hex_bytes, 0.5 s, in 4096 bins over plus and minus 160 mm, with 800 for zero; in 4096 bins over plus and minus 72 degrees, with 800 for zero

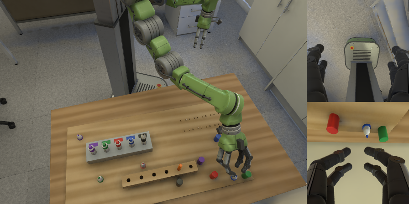R 311 720 184, 21 73 -65, 95 1 31, 25, tips 18 -21 146, 18 20 146, -18 20 146, -18 -21 146. L 290 752 950, 0 100 0, -26 0 -96, 126, tips 18 74 147, 18 -74 147, -18 -74 147, -18 74 147. Base. Camera 831, 2 84 55, 100 -2 0

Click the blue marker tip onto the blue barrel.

87C8F597E7D77D07E4CC6800800800800800800800800800800800800800800800800800800000800800800800800800800800800800800800800800800
